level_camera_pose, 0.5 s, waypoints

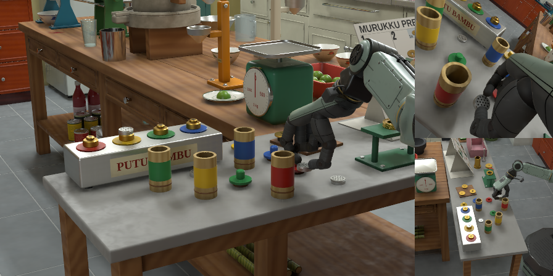R 186 479 1302, -8 99 -6, -61 0 79, 12, tips 23 33 129, 24 76 131, 8 52 81, -13 49 73. Camera 520, -1 30 95, 100 2 0
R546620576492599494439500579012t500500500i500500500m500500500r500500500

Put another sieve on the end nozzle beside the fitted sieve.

R524605588492599493439500579000t499504498i501494498m500501496r500502495
